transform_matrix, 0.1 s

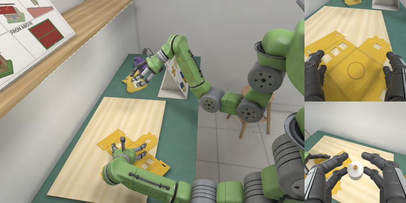R 619 -262 298, 74 34 -59, 42 -91 0, 26, tips 18 -21 147, 18 21 146, -18 23 147, -18 -23 147. L 610 -34 57, 15 -81 -56, -98 -19 0, 126, tips 18 74 147, 18 -74 147, -18 -74 147, -18 73 147. Base. Camera 330 525 816, 21 -76 -62, -97 -22 -5
right matrix: 0.531 0.419 0.736 0.619 0.247 -0.908 0.339 -0.262 0.810 0.001 -0.586 0.298; gripper: 0.026; thumb: 0.018 -0.021 0.147; index: 0.018 0.021 0.146; middle: -0.018 0.023 0.147; ring: -0.018 -0.023 0.147
left matrix: 0.103 -0.983 0.154 0.610 -0.551 -0.185 -0.814 -0.034 0.828 -0.001 -0.560 0.057; gripper: 0.126; thumb: 0.018 0.074 0.147; index: 0.018 -0.074 0.147; middle: -0.018 -0.074 0.147; ring: -0.018 0.073 0.147
base: 0.000 0.000 0.000

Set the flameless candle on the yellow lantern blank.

right matrix: 0.531 0.419 0.736 0.620 0.246 -0.908 0.339 -0.262 0.811 0.001 -0.586 0.298; middle: -0.018 -0.009 0.133; ring: -0.018 0.008 0.134
left matrix: 0.103 -0.983 0.153 0.610 -0.551 -0.185 -0.814 -0.034 0.828 -0.001 -0.560 0.057; ring: -0.018 0.074 0.147
